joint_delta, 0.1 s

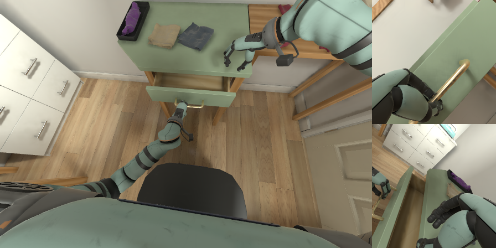R joints 79 62 -51 106 109 -70 12, 549 -97 869, 2 5 -100, 40 92 6, 28, tips 13 19 104, 17 59 105, 4 60 106. L joints 10 14 -37 115 -32 -53 69, 481 67 664, 58 -7 -81, -81 9 -58, 0, tips 13 -41 102, 14 -47 105, 2 -39 104. Torso joints 127. Base. Camera 209 9 1202, 33 8 -94, 13 -99 -4

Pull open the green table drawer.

R500501500502500500501501t500500500i500500500m500500500 L473493493549580431446501t502485492i502517493m502505497 B500500500
